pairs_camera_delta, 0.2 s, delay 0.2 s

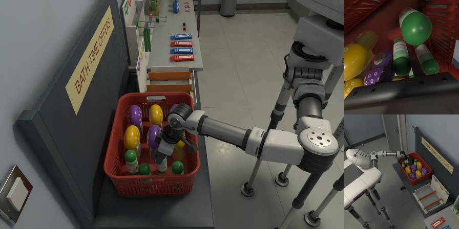R -41 150 906, -30 64 71, -25 66 -71, 42. Base. Camera 839, -2 -73 -68

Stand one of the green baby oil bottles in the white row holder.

position x=-3 y=-72 z=-65 rotation rx=+0.1 ry=+0.0 rz=-0.1 grip=-4 | base forward=+0 left=+0 turn_left=+0.0
